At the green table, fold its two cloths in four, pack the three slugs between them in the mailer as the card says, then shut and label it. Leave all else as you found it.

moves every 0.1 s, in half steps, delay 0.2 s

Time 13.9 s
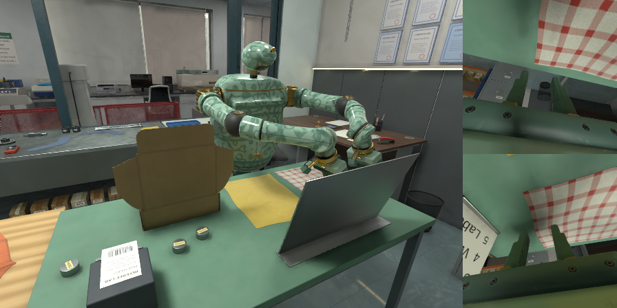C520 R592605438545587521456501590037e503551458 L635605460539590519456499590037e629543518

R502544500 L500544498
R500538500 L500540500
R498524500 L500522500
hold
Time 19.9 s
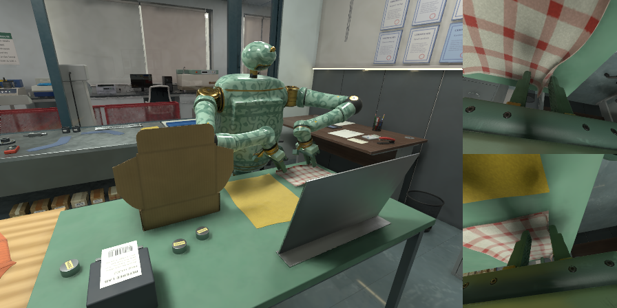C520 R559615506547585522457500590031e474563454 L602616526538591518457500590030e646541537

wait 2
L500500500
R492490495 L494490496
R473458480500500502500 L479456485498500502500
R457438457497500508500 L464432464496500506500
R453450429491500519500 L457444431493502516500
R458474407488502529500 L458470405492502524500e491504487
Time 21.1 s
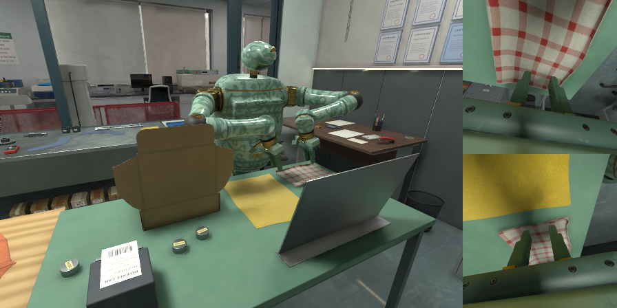C520 R547603481526596513458499591034e465543449 L590603501520598510458499591033e641536530

R461488389483502537500 L460486385484502531500
R461488387483502537500 L460488385486502531500
R461488387483502537500 L459488387486502529500
R461486387484500535500 L460486385484502529500
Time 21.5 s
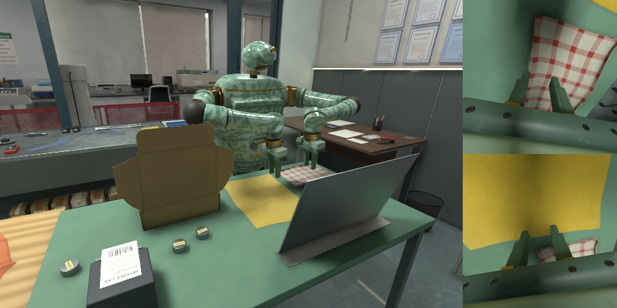C520 R539601461504600503460499592034e468531448 L583601480501600502459499591033e636542524

R461484389482500535500 L460484385484502531500
R461484389481502537503 L460484385486502531503
R461484387481502537500 L461486387484502529500
R461482387484502535500 L462486385484502529500
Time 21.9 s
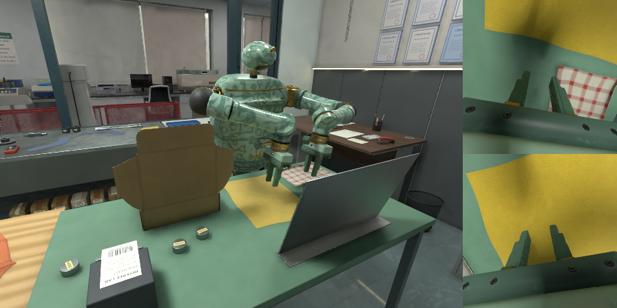C520 R531598438479597492461499592034e476523449 L575598456480598493461498592033e626548516

R461482387484502535500 L462484385484500529500
R467484402484502533500 L465486399486500525500
R482490443489500519500 L480494443491500513500
R493494482 L495498482
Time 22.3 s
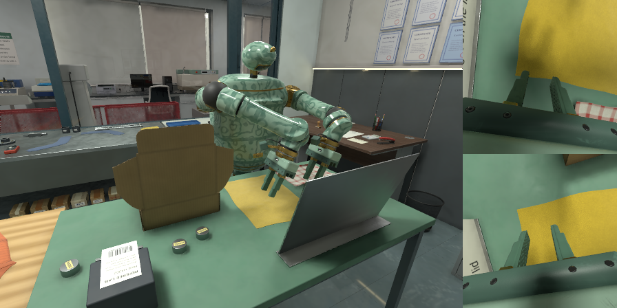C520 R523595414456588483463499593037e489521452 L567594432460591485463499593036e610550507

hold
hold
L500502500
hold
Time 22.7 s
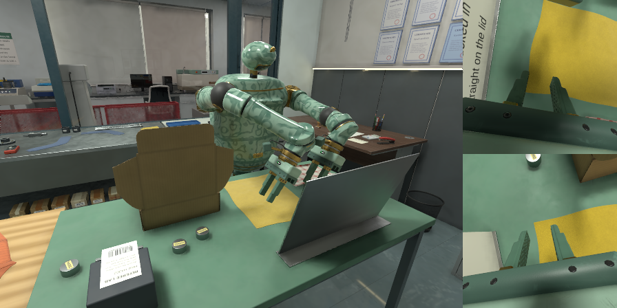C520 R522594410451585480463500593037e490521452 L565594427457589483463500593036e608550506

hold
L500500500
hold
hold
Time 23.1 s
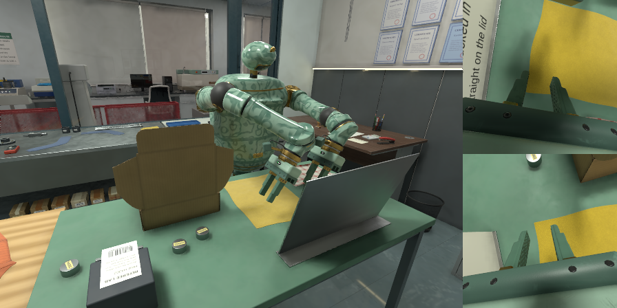C520 R522594410451585480463500593037e490521452 L565594427457589483463500593036e607550506

hold
R502532494 L502536494
R505566488 L505570486
R505576488 L505580484500500502500
